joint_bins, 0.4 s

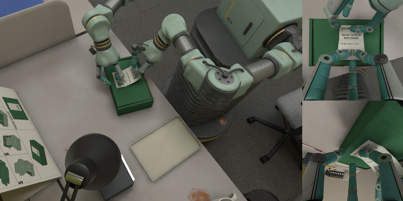R joints 84 15 -85 56 -96 91 14, 610 -10 843, -10 49 -86, -99 3 13, 35, tips 0 -26 147, 21 12 146, -22 13 147. L joints 98 12 -101 111 -145 98 10, 511 -21 870, 48 -4 -87, 39 -89 26, 16, tips 0 16 146, 13 -8 146, -14 -8 147. Torso joints 260. Base. Camera 763 448 1660, -28 -36 -89, -91 39 13

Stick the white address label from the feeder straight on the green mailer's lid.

128 128 128 127 128 128 127 100 128 128 128 129 128 128 128 128 128 144 155 135 157 141 134 123 29 128 128 128 128 128 128 128 128 128 128 128 128 128
